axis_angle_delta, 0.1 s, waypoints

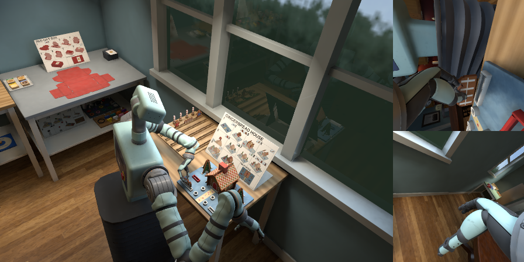R 307 -517 278, 0 0 -100, 70 -71 0, 81, tips 13 -10 103, 18 89 104, 3 90 105. L 263 -6 71, 9 -65 -76, 97 22 -8, 2, tips 12 -32 104, 19 -47 106, 4 -47 107. Base. Camera -182 -951 1297, 35 68 -64, 91 -42 5

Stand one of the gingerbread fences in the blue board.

right position: 0.0 0.0 0.0; rotation: 0.32 0.95 0.00 0.4
left position: 0.1 -0.1 -0.4; rotation: -0.13 0.32 -0.94 5.3; gripper: 0.0; thumb: 0.2 -1.2 -0.4; index: -0.1 0.4 -0.1; middle: 0.0 0.4 -0.2
base: 0.0 0.0 0.0
